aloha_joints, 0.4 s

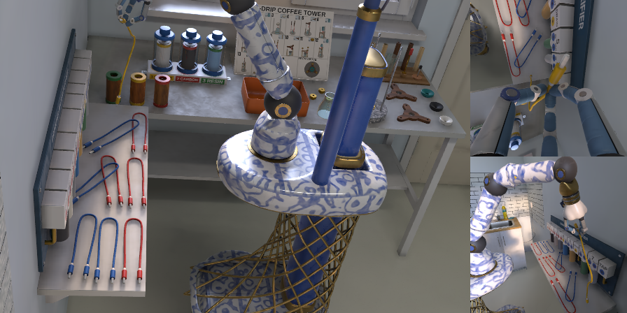R joints 9 28 -47 71 40 80 -22, 530 -287 403, 36 7 -93, 79 -55 27, 2, tips 0 -12 144, 8 5 143, -3 6 142. Torso joints 562. Base. Camera 508 1519 1253, -17 -79 -59, -98 11 14
[0.158, 0.487, -0.819, 1.244, 0.695, 1.391, -0.385, 0.02, 0.000, -0.012, 0.144, 0.008, 0.005, 0.143, -0.003, 0.006, 0.142, 0.562, 0.000, 0.000, 0.000]

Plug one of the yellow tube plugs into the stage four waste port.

[0.138, 0.551, -0.883, 1.070, 0.628, 1.520, -0.215, 0.00, 0.000, 0.003, 0.136, -0.009, -0.005, 0.131, 0.008, -0.004, 0.132, 0.562, 0.000, 0.000, 0.000]
